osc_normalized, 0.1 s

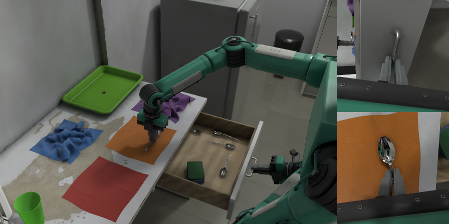R 681 -45 773, -1 -1 -100, -100 1 1, 5. L 280 -151 667, 94 0 -34, -34 0 -94, 8. Base. Camera 235 839 1692, 31 -72 -62, -92 -40 1

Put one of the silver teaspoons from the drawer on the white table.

[0.000, 0.000, -0.007, 0.000, 0.000, 0.000, 0.67, 0.000, 0.000, 0.000, 0.000, 0.000, 0.000, 1.00, 0.000, 0.000, 0.000]
